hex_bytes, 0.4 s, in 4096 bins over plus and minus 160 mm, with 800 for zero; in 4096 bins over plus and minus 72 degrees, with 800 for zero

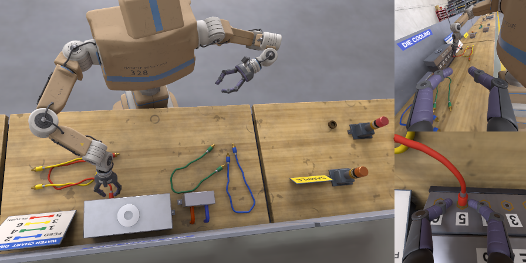R -204 1348 131, 5 87 -49, 100 0 10, 30, tips 0 -24 145, 0 23 147. L 260 1069 562, -82 25 -51, -46 24 85, 30, tips 0 24 146, 0 -23 147. Base. Camera 1426, 14 94 31, 99 -14 0

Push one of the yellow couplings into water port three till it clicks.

8254506B88CA86C9BFC1680080180D800800800807809804800800800C10800800800800800800800800800
